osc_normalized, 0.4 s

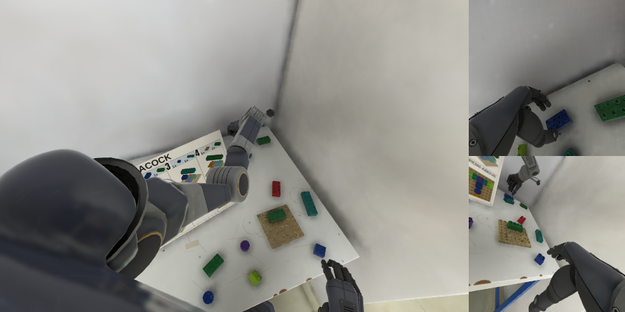R 281 -130 78, 33 10 -94, 90 27 34, 96, tips 15 -12 123, 21 106 124, 4 106 125, -13 107 122, -28 104 102. L 662 374 58, -1 0 -100, -42 -91 0, 45, tips 15 -16 125, 24 -77 125, 6 -77 125, -10 -40 66, -21 -39 60. Base. Head 33 50. Camera 97 42 710, 54 35 -77, 54 -84 0

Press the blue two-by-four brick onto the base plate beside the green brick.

[0.000, 0.000, 0.000, 0.000, 0.000, 0.000, -1.00, 0.000, 0.000, 0.000, 0.000, 0.000, 0.000, 0.000, 0.000, 0.000, 0.000, 0.000, 0.000, 0.000, 0.000, 0.000, 0.004, -0.006, -0.081, 0.000, 0.000, 0.000, 0.08, 0.000, -0.006, 0.000, 0.000, 0.000, 0.000, 0.000, 0.000, 0.000, 0.000, 0.000, 0.000, 0.000, 0.000, 0.000, 0.000, 0.000, 0.000, 0.000, 0.000]
